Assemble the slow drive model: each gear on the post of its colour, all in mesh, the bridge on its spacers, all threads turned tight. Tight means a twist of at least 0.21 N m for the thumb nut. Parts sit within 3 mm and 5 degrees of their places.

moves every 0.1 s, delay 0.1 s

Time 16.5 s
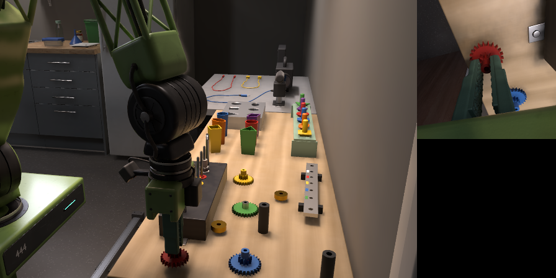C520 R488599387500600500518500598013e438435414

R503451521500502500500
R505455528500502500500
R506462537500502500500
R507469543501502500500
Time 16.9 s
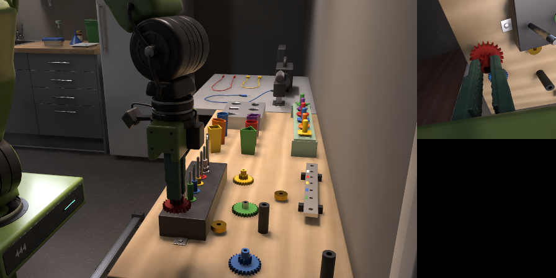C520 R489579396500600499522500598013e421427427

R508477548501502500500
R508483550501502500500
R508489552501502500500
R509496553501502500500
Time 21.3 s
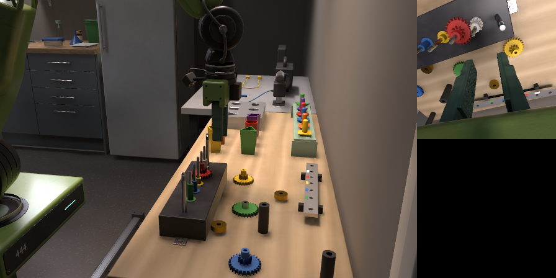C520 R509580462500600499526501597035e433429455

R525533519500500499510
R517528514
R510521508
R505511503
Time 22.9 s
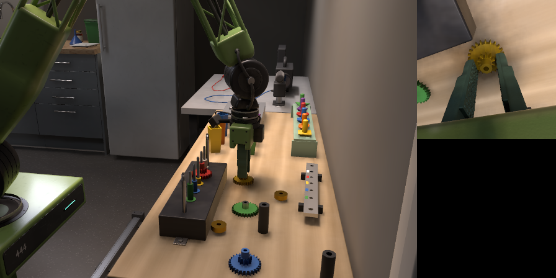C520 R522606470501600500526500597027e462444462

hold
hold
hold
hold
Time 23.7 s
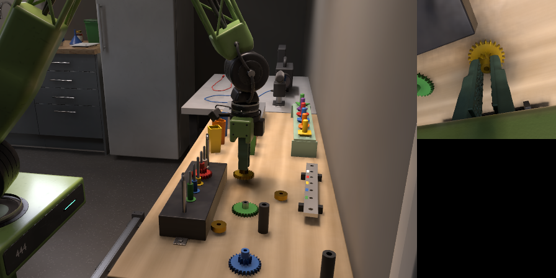C520 R522600470501600500526500597012e457441461

R490450490500497500500
R485452486500497500500
R479459480
R473468474500498501500
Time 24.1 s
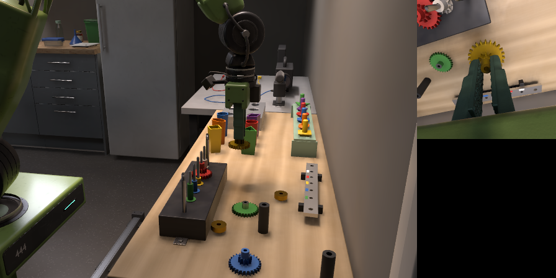C520 R518579466501600500521500598012e439431457

R467481469500497500500
R465494466500497500500
R467506466500497501500
R470515470499498501500
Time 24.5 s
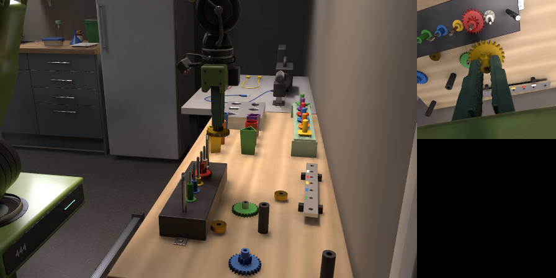C520 R504570453501600501517499598012e422425450

R481519481499499500500
R491517492
R498511498
hold
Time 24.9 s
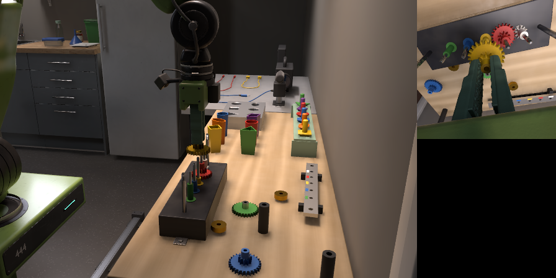C520 R496577444501600500515500599012e421425447

R500500500500499500500
hold
hold
R500501500500502500500
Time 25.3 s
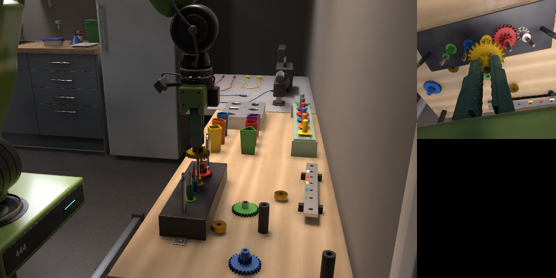C520 R495578444500600500515500599012e422425447

R500502500500504500500
R500503500500503500500
R500503500
R501504500
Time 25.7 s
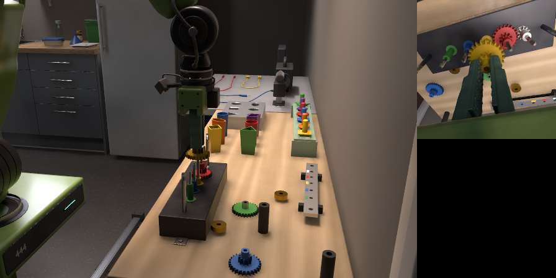C520 R495579444500600500518500598012e422426447

R501505500
R500511500
R500517500
R500520500
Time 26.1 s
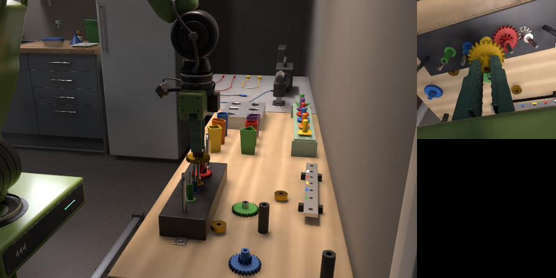C520 R495581444500600500518500598012e425426447

R500518500
R500514500
R500510500
R500506500
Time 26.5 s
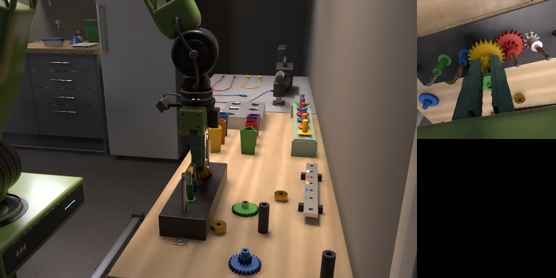C520 R496589444500600500518500598012e432429446

hold
R500501500
hold
hold
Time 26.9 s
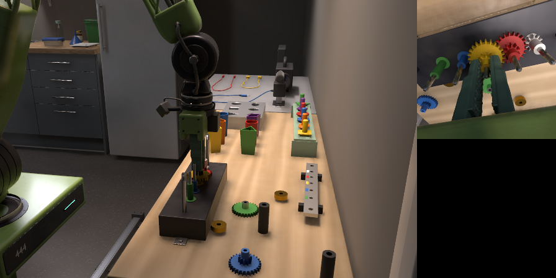C520 R496591444500600500518500598012e434429446

hold
R500500500500500500510
R500500500500500500509
hold
hold
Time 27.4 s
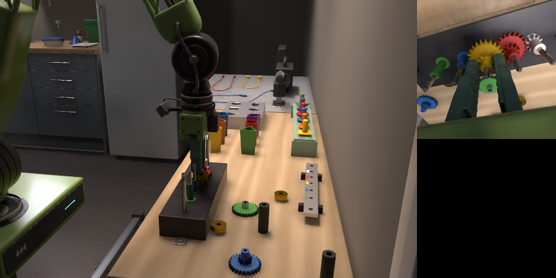C520 R496591444500600500518500598022e434429446

R500493500
R500480498
R503472488
R510472471
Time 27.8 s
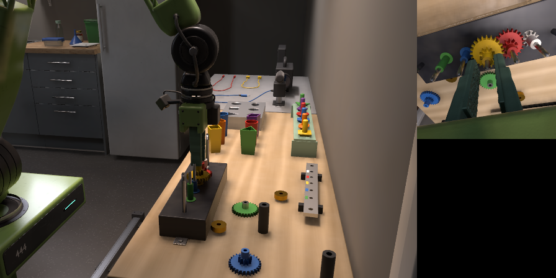C520 R496585443500600500518500598022e430428446

R516482458
R517493451
R518503449500500500506
R518509449
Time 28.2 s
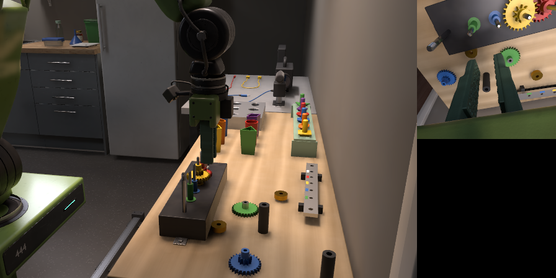C520 R503579424500600501518499598022e428427440

R518513450499500500514
R518517451
R517521453499499500515
R516525455
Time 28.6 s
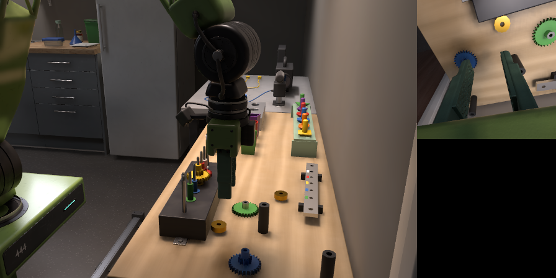C520 R510585403500600501518499598041e438432428

R513526463499500500509
R508524476
R504517489
R501508497
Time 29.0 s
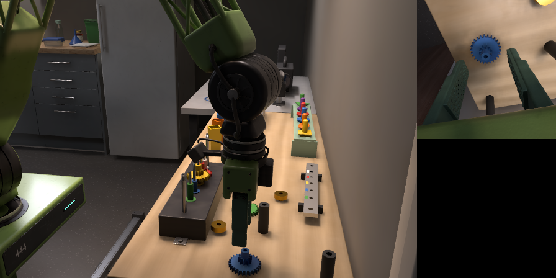C520 R516595389500600500518500598055e450440417

R500501500
hold
hold
R503509500500500500479
R505517499500500500472
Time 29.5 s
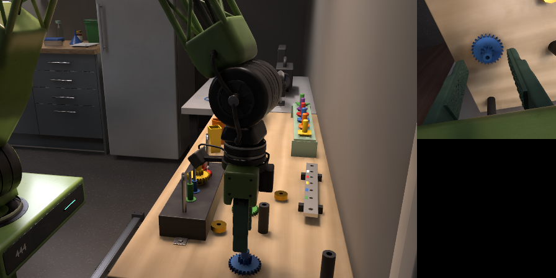C520 R516596389500600500518500598055e452441416

R504521499
R501518500
R500512500
R500506500
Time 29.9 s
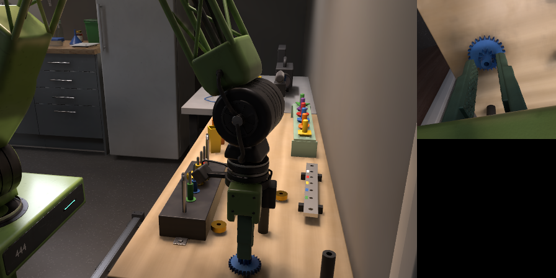C520 R517604388500600500518500598027e458445413

hold
hold
R500500500500500500474
hold
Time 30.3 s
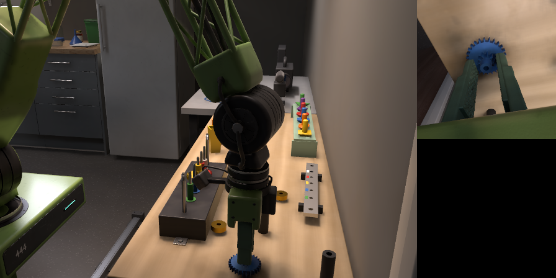C520 R517606388500600500518500598027e459446413

hold
hold
hold
hold
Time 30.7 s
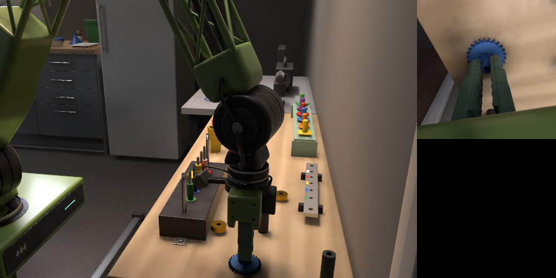C520 R517606388500600500518500598013e459446413

hold
hold
R498488504500499500500
R496475509
R490466520500498499500
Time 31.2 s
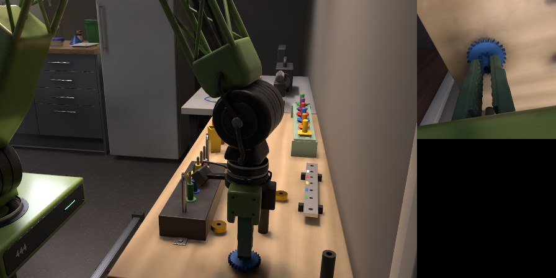C520 R517602390500600500517500599013e457444414

R486466530500497500500
R482466537500497500500
R481469539501498500500
R480472540501498501500
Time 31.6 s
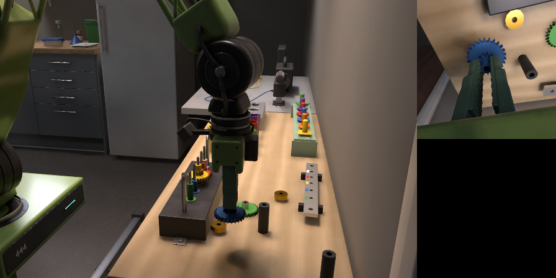C520 R510588403501600499513501599013e443435425

R480474542500497501500
R480477543500497500500
R479480544501497500500
R480487542501497501500
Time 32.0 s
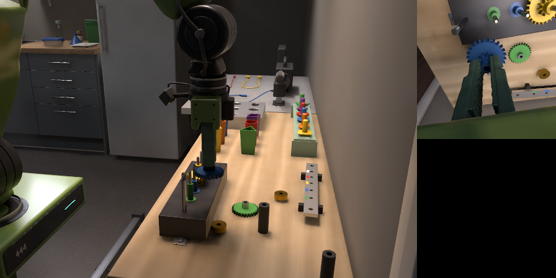C520 R501576421501600499509501600013e427427437

R482495538501498501500
R489505524501499500500
R495513510
R500511502
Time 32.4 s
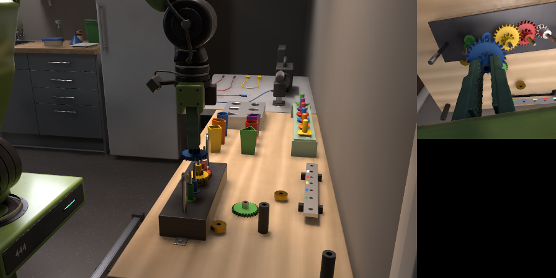C520 R494576435501600500506500600013e419424443

hold
R500500500500499500500
hold
hold
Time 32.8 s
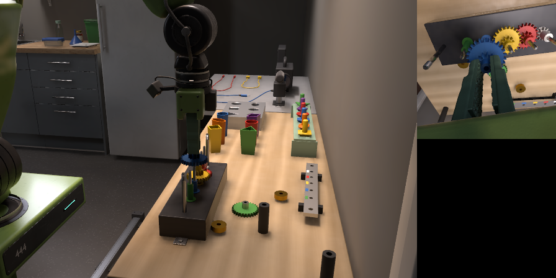C520 R494578435500600500506500600013e421425443

R500500500
R500502500
R500503500
R500504500
R500504500
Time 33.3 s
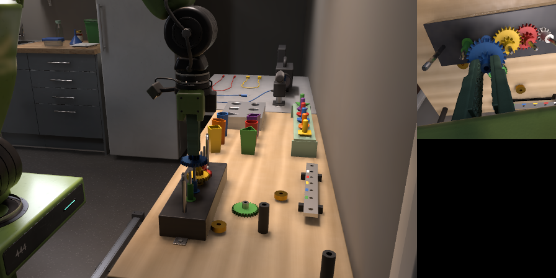C520 R494579435500600500506500600013e422425443

R500505500
R500508500
R500511500
R500513500
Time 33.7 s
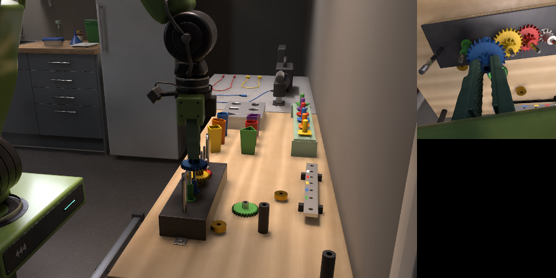C520 R494581435500600500506500600013e424426443

R500514500
R500512500
R500509500
R500505500
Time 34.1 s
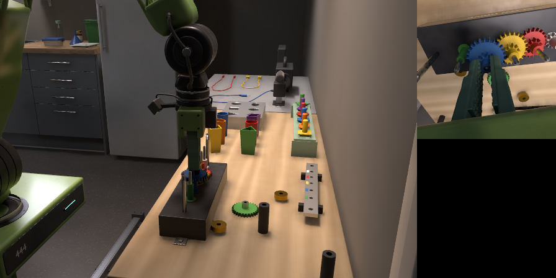C520 R494587435500600500506500600013e429428442

R500503500
hold
hold
R500500500500500500510
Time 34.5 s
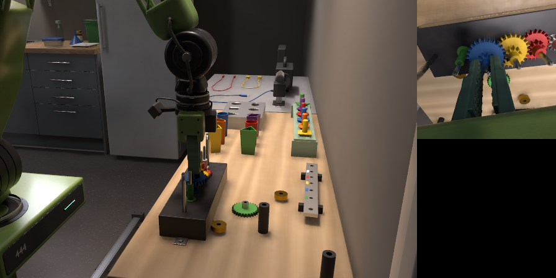C520 R494588435500600500506500600013e431428442

hold
hold
hold
R502499500
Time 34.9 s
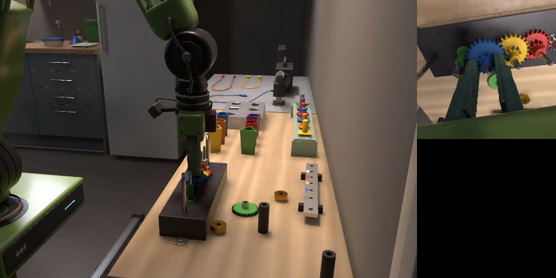C520 R494588435500600500506500600023e431428442

R508492500
R516488500500502500500
R531496500500509500500
R544509500500516500522
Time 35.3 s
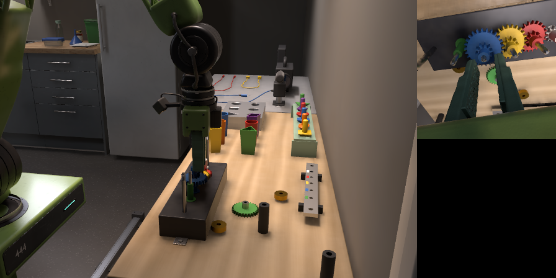C520 R497585435500600500507500600023e430428442

R546521500500522500500
R539526499500525500531
R527527499500522500500
R513522500500516499500
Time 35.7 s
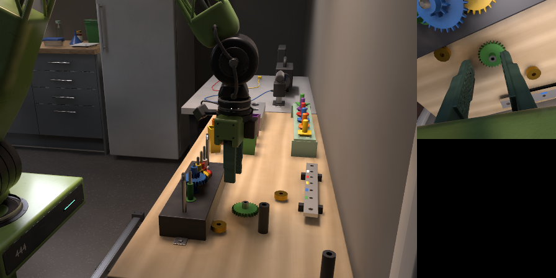C520 R516593435500600500537500593044e448436442

R504511500500508499500
hold
R500501500
hold
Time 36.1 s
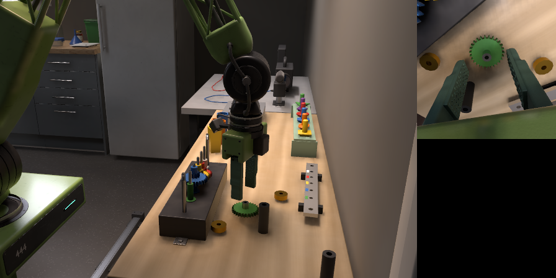C520 R519599435500600500550500587054e455439441

hold
hold
R502508499500500500480
R504517497500500500472
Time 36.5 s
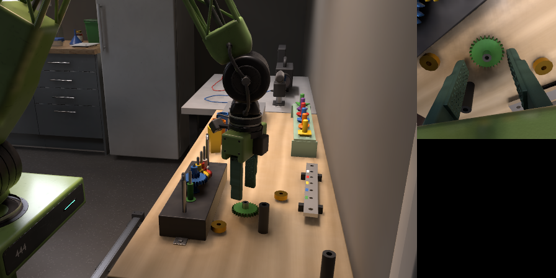C520 R519599435500600500550500587054e455439441

R504521497
R501518499
R500512500
R500506500
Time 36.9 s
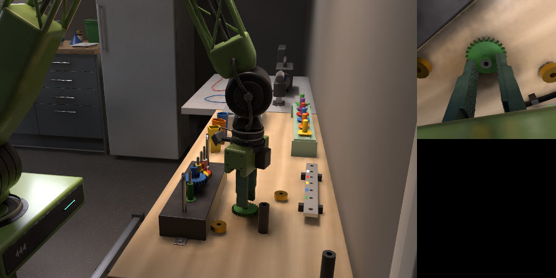C520 R521607434500600500550500587026e463444440

hold
R500501500
R499500500500500500474
hold
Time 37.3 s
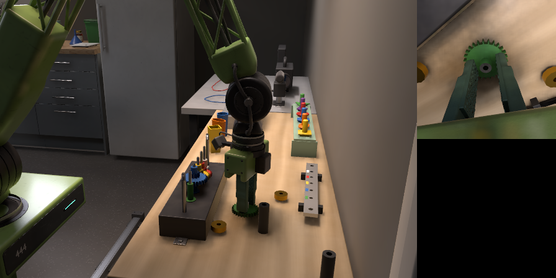C520 R521608434500600500550500587026e464444440

hold
hold
hold
hold
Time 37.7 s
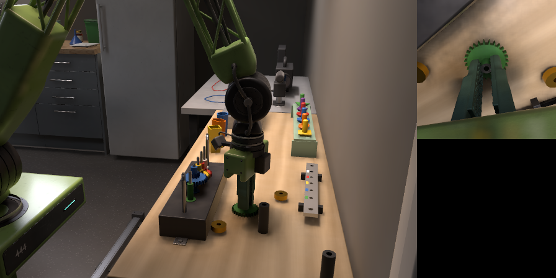C520 R521608434500600500550500587013e464444440

hold
hold
R500488500
R498475500500501500500
R493463498
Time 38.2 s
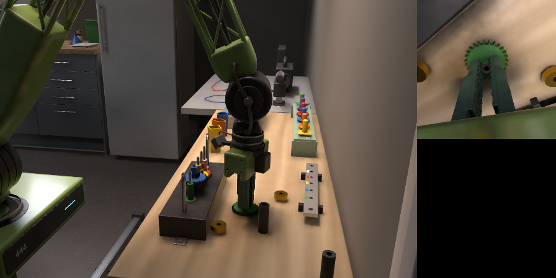C520 R521607434500600500550500587013e462443440

R488458496500502500500
R480457494
R473461493500501500500
R467468491500501500500
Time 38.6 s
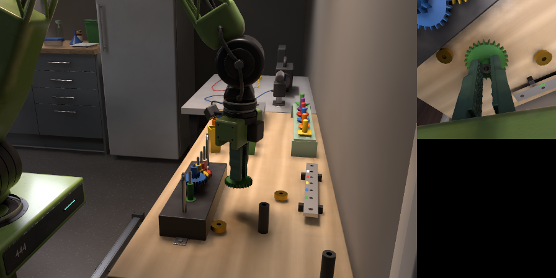C520 R515589433500600500552500585013e445434441

R462474489500502500500
R460483488
R462492490500501501500
R475503493
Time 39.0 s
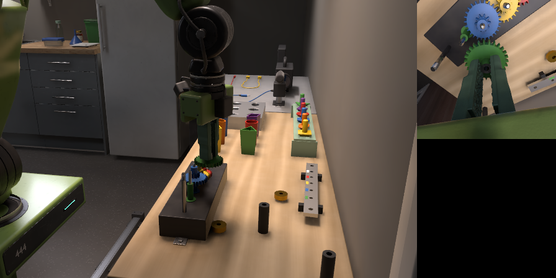C520 R499578428501600500554499584013e425426440

R489511496
R498509499
R500502500
hold
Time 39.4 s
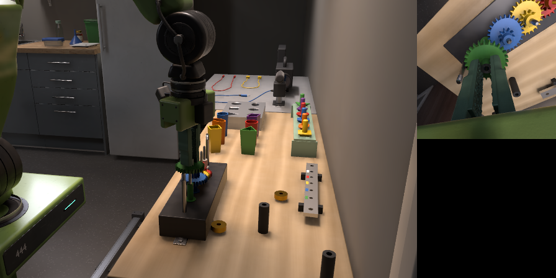C520 R492580426500600500554500584013e422426439

hold
R500502500
R500503500
R500504500
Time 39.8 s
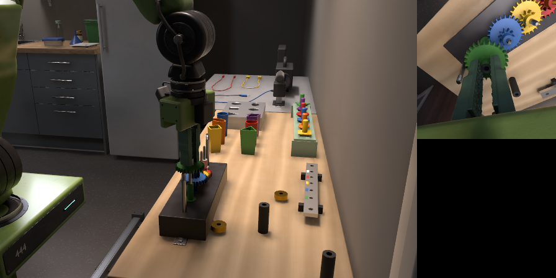C520 R492580426500600500554500584013e422426439

R499503500
R500504500
R500505500
R500509500
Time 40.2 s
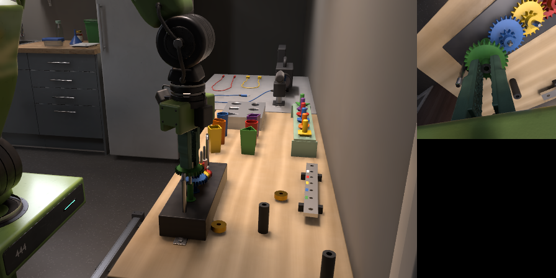C520 R492582426500600500554500584013e424426439

R500513500
R500512500
R500509500
R500505500
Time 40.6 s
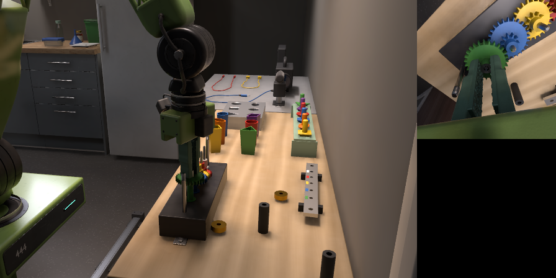C520 R492587426500600500554500584013e428428438

R500503500
hold
hold
R500500500500501500510
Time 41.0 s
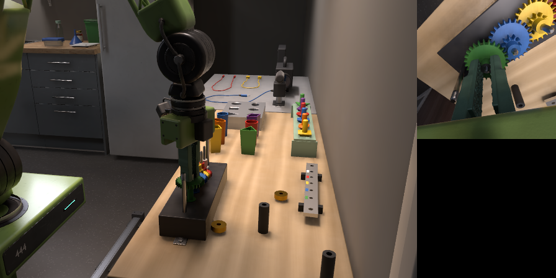C520 R492588426500600500554500584013e430428438

hold
hold
hold
R501499499500499500500
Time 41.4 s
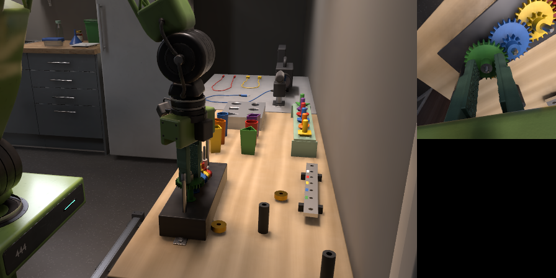C520 R492588426500600500555500584023e430428438

R504490497500498500500
R509482492500497500500
R519483481500495500500
R530490471500493500500
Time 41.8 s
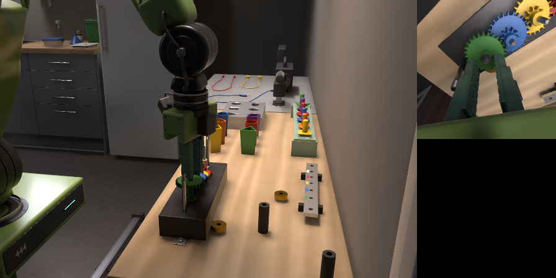C520 R494584424500600500553500585023e427427438

R536495467500493500500
R536498466499493500500
R537501465499492500500
R537503465500492500511
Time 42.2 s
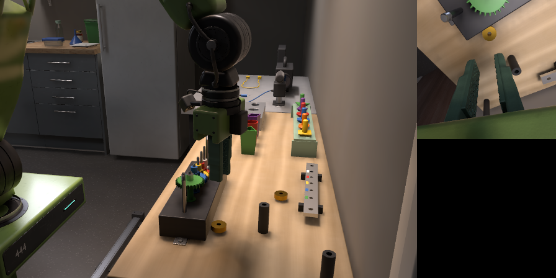C520 R509581411500600500543500590023e435431431

R536505465500492499500
R536506466500493499520
R536506466499493499500
R536508466499492500514
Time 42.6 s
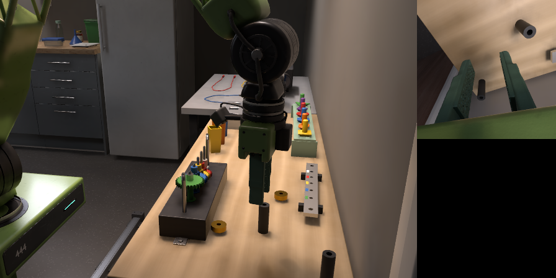C520 R525583396500600501532499595041e448438422

R535509467499492500500
R533511469500493500508
R526511477500495499500
R517510485500497499500
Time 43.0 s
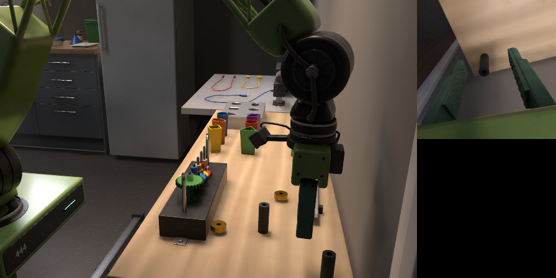C520 R541587381500600500521500598061e461446413

R507505493499498499500
R502502498
hold
hold
